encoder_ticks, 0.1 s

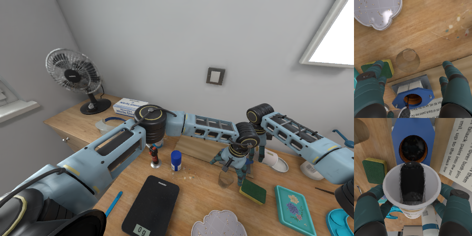R joints 84 17 -88 56 73 -97 39, 594 -181 129, 0 -28 -96, 100 0 0, 68, tips 19 -44 131, 19 41 131, -19 39 131, -19 -42 131. L joints 88 1 -99 73 -90 81 141, 462 -69 110, 0 0 -100, 38 93 0, 112, tips 19 66 131, 19 -66 131, -19 -66 131, -19 66 131. Torso joints 657. Base. Head 23 39. Camera 134 32 618, 71 30 -63, 39 -92 0
2999,2243,1042,2690,2873,950,2492,68,19,-44,131,19,41,131,-19,39,131,-19,-42,131,3046,2054,924,2884,1025,2967,3652,112,19,66,131,19,-66,131,-19,-66,131,-19,66,131,657,0,0,2048,2309,2492

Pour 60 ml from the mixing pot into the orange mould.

3001,2234,1039,2683,2870,943,2492,54,19,-33,131,19,22,129,-19,20,129,-19,-21,129,3046,2054,924,2884,1025,2967,3653,112,19,66,132,19,-66,131,-19,-66,131,-19,66,131,657,0,0,2048,2308,2492
